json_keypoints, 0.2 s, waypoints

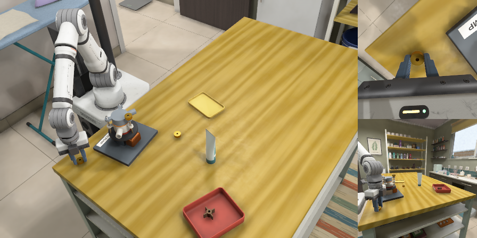R 352 -391 19, 1 -1 -100, 52 86 0, 27. Camera 1236 -738 1025, -49 52 -70, 77 63 -7
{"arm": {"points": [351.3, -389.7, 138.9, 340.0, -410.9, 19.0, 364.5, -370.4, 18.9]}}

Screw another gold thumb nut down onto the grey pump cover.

{"arm": {"points": [350.8, -389.5, 158.4, 347.2, -399.2, 38.4, 356.4, -381.5, 38.4]}}
